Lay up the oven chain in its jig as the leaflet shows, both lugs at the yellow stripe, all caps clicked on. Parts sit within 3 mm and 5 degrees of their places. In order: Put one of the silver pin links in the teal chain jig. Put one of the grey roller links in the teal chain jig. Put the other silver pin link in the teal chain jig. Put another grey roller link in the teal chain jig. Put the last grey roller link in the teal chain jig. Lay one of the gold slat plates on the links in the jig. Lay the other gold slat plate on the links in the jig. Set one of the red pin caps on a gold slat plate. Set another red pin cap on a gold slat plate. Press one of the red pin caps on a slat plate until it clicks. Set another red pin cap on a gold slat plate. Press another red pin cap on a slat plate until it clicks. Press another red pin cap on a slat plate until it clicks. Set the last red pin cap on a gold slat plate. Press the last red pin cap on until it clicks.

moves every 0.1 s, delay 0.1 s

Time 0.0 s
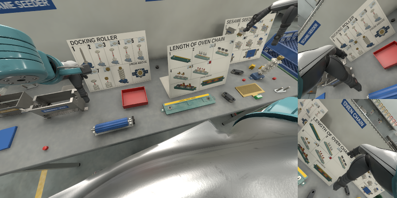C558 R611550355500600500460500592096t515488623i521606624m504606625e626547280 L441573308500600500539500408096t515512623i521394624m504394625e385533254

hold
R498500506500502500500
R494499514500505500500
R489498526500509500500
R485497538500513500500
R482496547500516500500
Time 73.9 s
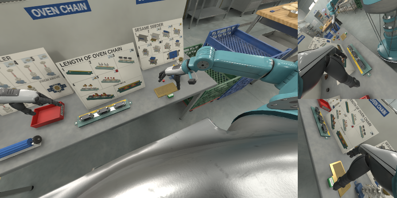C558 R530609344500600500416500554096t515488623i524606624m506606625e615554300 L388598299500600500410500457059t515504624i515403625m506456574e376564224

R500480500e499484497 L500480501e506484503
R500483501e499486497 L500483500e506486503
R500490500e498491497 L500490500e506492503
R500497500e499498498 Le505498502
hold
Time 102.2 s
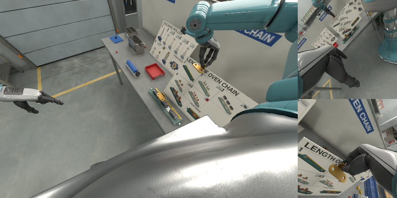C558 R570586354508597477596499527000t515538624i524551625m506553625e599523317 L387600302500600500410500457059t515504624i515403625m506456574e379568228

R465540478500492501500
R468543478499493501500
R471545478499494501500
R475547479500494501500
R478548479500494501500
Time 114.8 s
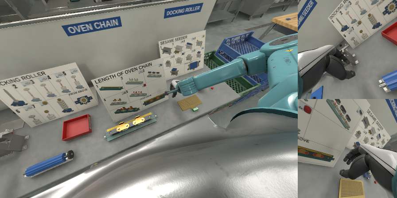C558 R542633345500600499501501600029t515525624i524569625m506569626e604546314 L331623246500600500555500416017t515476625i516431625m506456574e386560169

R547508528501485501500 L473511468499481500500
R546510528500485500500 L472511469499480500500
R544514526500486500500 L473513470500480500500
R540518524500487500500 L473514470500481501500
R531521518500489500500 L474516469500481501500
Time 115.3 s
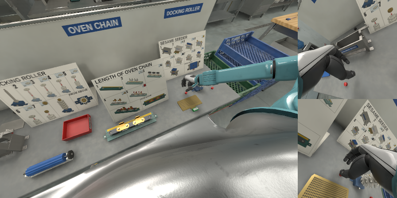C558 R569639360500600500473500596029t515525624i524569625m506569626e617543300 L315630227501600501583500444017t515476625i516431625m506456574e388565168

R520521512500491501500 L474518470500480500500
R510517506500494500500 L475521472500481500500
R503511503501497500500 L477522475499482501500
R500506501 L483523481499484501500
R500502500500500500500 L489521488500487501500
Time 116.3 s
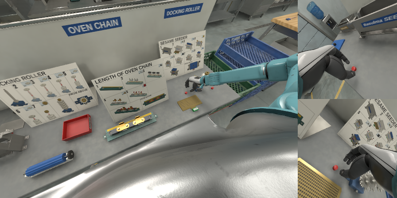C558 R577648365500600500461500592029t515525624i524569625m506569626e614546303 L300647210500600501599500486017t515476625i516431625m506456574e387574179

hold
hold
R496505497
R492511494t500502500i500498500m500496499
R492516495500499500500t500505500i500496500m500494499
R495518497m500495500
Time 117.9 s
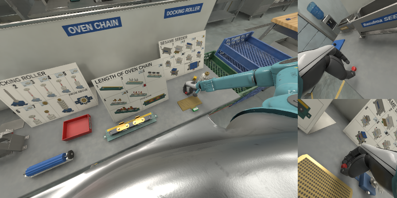C558 R574657363500600500461500592013t515531624i524558626m507559625e611553305 L300647210500600501599500486017t515476625i516431625m506456574e387574179

R500491501t501508498i500498499
R500482501i500497499
R500474500500499500500
R498470498500497500500i499497499
R491471493500492500500
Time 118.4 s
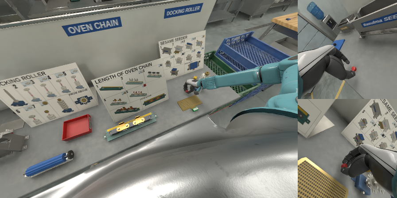C558 R574649363500600500460500591011t516533624i524559625m507558625e615546303 L300647210500600501599500486017t515476625i516431625m506456574e387574179

R482475487500487500500m499496499
R473479481500484500500e507493491
R467483478499482500500t500508498e505498493
R465486475499481500500t500507498
R463488475500480500500
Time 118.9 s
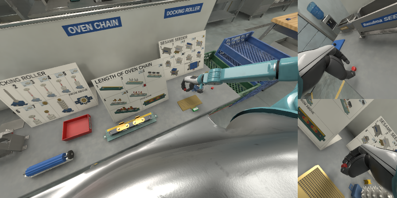C558 R563638355500600500440500580011t515533624i524559625m506558625e618542299 L300647210500600501599500486017t515476625i516431625m506456574e387574179

R463490475500480500500
R463492474500481500500
R462494474500481500500
R462495474499481500500
R462495474499481501500
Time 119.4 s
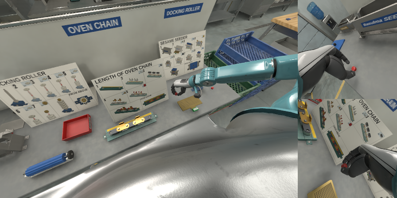C558 R542632341501600500414500552011t515533624i524559625m506558626e614542304 L300647210500600501599500486017t515476625i516431625m506456574e387574179

R462496474500481501500
R463497474500481500500
R463498474500481500500
R462499474500481500500
R462501474499481500500
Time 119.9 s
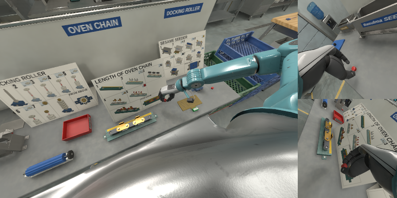C558 R522631327500600501402500519011t515533624i524559625m506558626e604544314 L300647210500600501599500486017t515476625i516431625m506456574e387574179

R462501474499481500500
R463502474500481501500
R463505474500481501500e458502523
R463508474500481500500
R465511476500482500500
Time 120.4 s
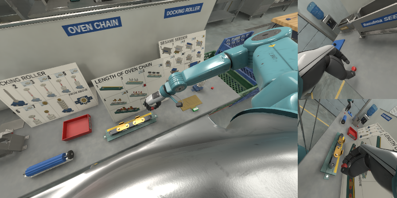C558 R502632314500600500401500484011t515533624i524559625m506558626e583546327 L300647210500600501599500486017t515476625i516431625m506456574e387574179

R469515479500483500500
R479519486500487500500e465509507
R489520493500491500500e480513502
R497517497
R500511499
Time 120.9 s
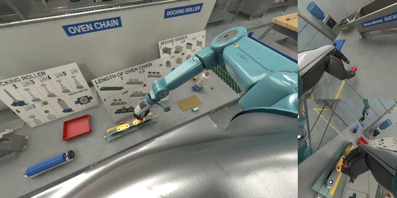C558 R490641306501600500408501461011t515533624i524559625m506558626e567551331 L300647210500600501599500486017t515476625i516431625m506456574e387574179

R500505500500500501500
Rt499506499m500496498
hold
hold
hold
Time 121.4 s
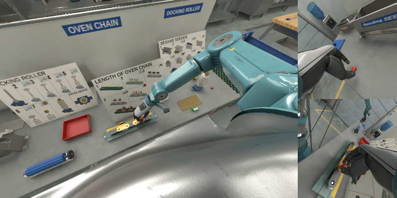C558 R490643305500600500408500461011t515532624i524559625m506558625e567552330 L300647210500600501599500486017t515476625i516431625m506456574e387574178

R500501500
R500502500
R500504500
R500506500
R500506500
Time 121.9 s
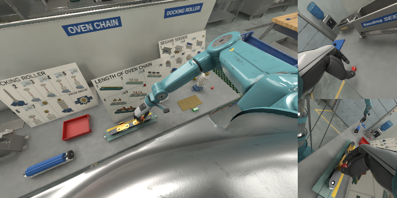C558 R490644305500600500408500461011t515532624i524559625m506558625e567552330 L300647210500600501599500486017t515476625i516431625m506456574e387574178

R500505500
hold
hold
R500500500
hold
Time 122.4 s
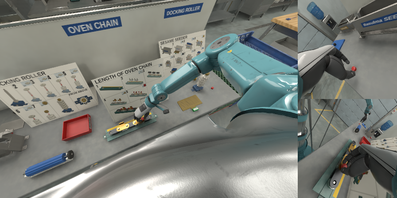C558 R490646305500600500408500461011t515532624i524559625m506558625e566554330 L300647210500600501599500486017t515476625i516431625m506456574e387574178

hold
Rt500504499i500499500m500498499 L495506498
R500499500t500501500i500499500m500499500 L491512497499500500500t500495499i500502500
Rt500499500i500501500m500501500 L491517497t500493499i500504500
Rt500498500i500502500m500502500 L494519498t500494500
Rt500498500i500503500m500503500 L498517499t500496500i500504500
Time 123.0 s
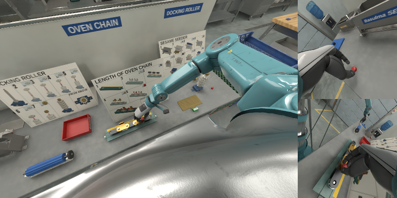C558 R490646305500600500408500461013t515531625i524560625m506558626e567553330 L298651209500600500599500486013t515472624i516433625m506456574e385575184

Rt500497500i500503500m500503500 L499512500t500497500i500504500
R500497500t500494500i500507500m500509500 L500508500t500496500i500504500
R500494500t500499500i500502500m500503500 L500505500t500496500i500504500
R500491500i500501500m500502500 Lt500501500i500501500
R499490499 Lt500497499i500504499m500500499
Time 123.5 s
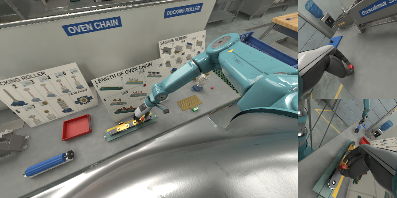C558 R490645305500600500408500461025t514526625i524566625m506566626e567553330 L297657209500600500599500486005t515468625i516437626m506456574e384578190

R495491498 Lt501493497i501508497m500500497
R491495497 Lt501490497i501510497
R489499496 L500501500m500500497
R490502495 Lt500490497m500500497
R494504497 Lt501490497m500500497
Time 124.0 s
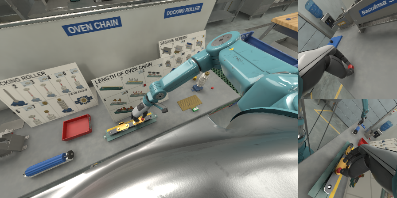C558 R487641304500600500408500461022t515528625i524565625m506565626e566552330 L297657209500600500599500486004t515467624i516439625m506456571e384578191

R498506499 Lm500500497
R500507500 Lm500500497
R500506500
R500507500 Lm500500497
R500508501
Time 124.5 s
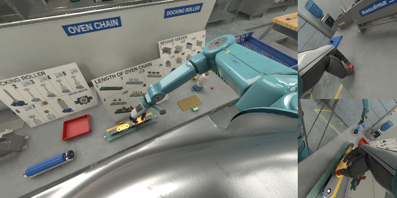C558 R486644303500600500408500461022t515528625i524565625m506565626e564555330 L297657209500600500599500486004t515467624i515439625m507456567e384578191

R501508500t500501499 Lm500500497
R501507500499500500500t500499499i500503500m500503500
R501502500t500497499i500504500m500504499
R502496500t500497500m500503500
R505493502t500496501
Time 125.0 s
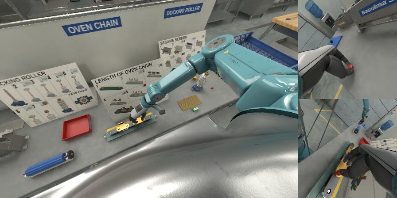C558 R486644303501600500408501461026t515526624i524568625m506568625e564554330 L297657209500600500599500486004t515467624i515439625m507456563e384578191

R508494504t500499500
R510499504t500500501
R510503504t500503500i500498500m500497500
R506507503t500504500i500496500m500495500
R502510501t500505500i500496500m500495500
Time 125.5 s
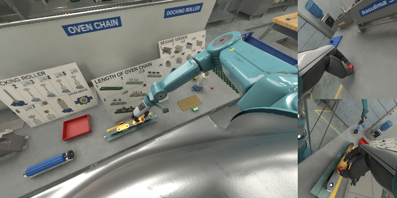C558 R490642305500600499408500461029t515525624i524568625m506568625e567552330 L297657209500600500599500486004t515467624i515439625m507456563e384578191

R500510500t500505500i500496500m500495500
R500507500t500504500i500496500m500495500
R500504500t500504500i500496500m500495500
Rt500504500i500495500m500494500
Rt500499500i500495500m500494500
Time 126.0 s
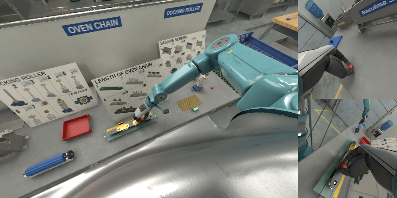C558 R490646305500600499408500461015t515531624i524562625m506560626e566554330 L297657209500600500599500486004t515467624i515439625m507456563e384578191

Ri500495500m500499499
Rt500503500i500499500m500498499
Rt500508498i499499499m500497498
R500499500t501512497i499498498m500495498
R500498500t501509498
hold
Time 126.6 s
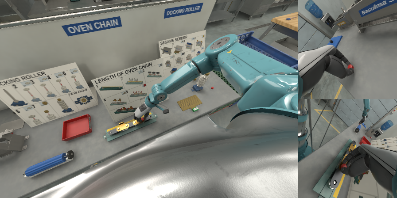C558 R490646305500600499408500461011t515533624i524559625m506558626e566554330 L297657209500600500599500486004t515467624i515439625m507456563e384578191

Ri499496499
Rt500509497
Rt501510497m500494497
Ri499495499
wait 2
R500498499t500505499i500498499m499497499 L500491500
Rt500501500i500500499m499500500 L500481500
R500498500t500499500i500501500m500501500 L501473500
R500498500t500499500i500502500m501502500 L504472501500502500500
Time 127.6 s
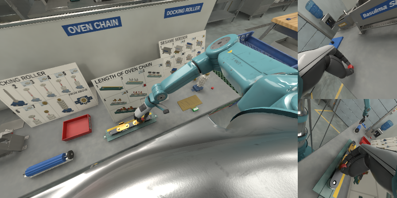C558 R490646305500600499408500461012t515532625i524559625m506558626e567554330 L297652209500600500599500486004t515467624i515439625m507456563e385575184

Rt500498499i500503500m501502499 L512474508500507500500e503481471
R500499500t500497500i500504500m500503500 L522479515500512500500
R500491500t500493500i500508500m500510500 L532483522500516499500
R501483500t500499500i500502500m500505500e504487502 L538486526500519499500t500491498m500499499
R506478501500505500500t500496500i500505500m500507500 L541489529501520500500
